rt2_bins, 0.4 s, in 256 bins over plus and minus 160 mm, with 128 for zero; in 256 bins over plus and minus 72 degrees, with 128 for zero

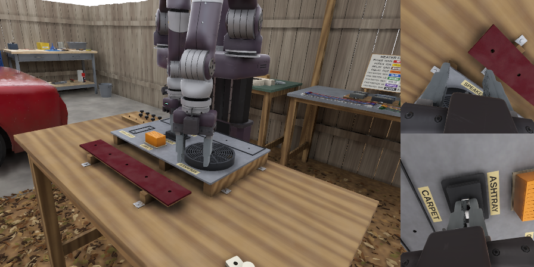R 216 37 84, 0 -1 -100, 100 1 0, 11. L 416 321 132, 0 0 -100, 50 -87 0, 55. Base. Camera 834 717 413, -70 -63 -35, -68 73 5

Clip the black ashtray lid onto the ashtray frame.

0 127 127 117 128 128 128 255 127 128 128 128 128 128 106 128 128 128
